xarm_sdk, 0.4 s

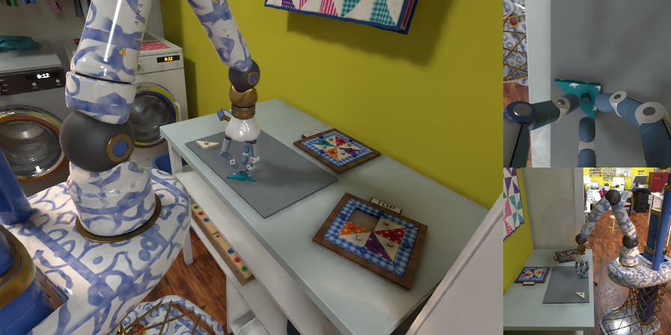R 401 -62 55, 1 0 -100, 73 -68 1, 20, tips 0 -18 146, 15 9 146, -16 9 146. Base. Camera -168 -445 520, 70 43 -57, 55 -83 4
arm.set_servo_cartesian([400.6, -62.1, 54.8, 179.7, -0.3, 47.1])
arm.set_gripper_position(121)
arm.move_thumb(0.0, -17.7, 146.1)
arm.move_index(15.3, 9.3, 146.1)
arm.move_middle(-16.3, 9.4, 146.2)
base.move(0.0, 0.0, 0.0)

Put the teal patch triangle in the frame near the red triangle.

arm.set_servo_cartesian([399.0, -63.9, 48.2, 180.0, -0.1, 47.1])
arm.set_gripper_position(120)
arm.move_thumb(0.0, -17.2, 146.3)
arm.move_index(14.9, 9.1, 146.2)
arm.move_middle(-16.6, 8.9, 146.3)
